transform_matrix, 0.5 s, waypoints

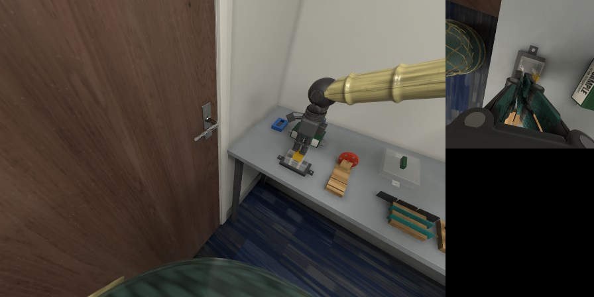R 712 -38 114, 0 1 -100, 96 -26 0, 3. Camera 126 34 583, 67 30 -68, 41 -91 0
matrix: 0.262 0.965 0.000 0.712 0.965 -0.262 0.008 -0.038 0.007 -0.002 -1.000 0.114; gripper: 0.003

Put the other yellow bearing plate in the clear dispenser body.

matrix: 0.262 0.965 0.000 0.711 0.965 -0.262 0.008 -0.038 0.008 -0.002 -1.000 0.086; gripper: 0.000
